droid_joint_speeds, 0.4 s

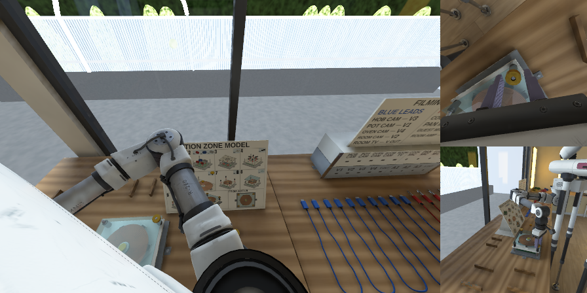R joints -49 96 -92 117 -85 86 -22, 108 416 102, 1 -1 -100, -14 99 -1, 37. Torso joints 674. Base. Camera 245 36 631, 66 32 -68, 44 -90 0

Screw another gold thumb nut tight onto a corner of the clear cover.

[0.01, -0.05, 0.03, 0.01, -0.03, 0.04, -2.18, 0.66, 0.000, 0.000, 0.000, 0.000]
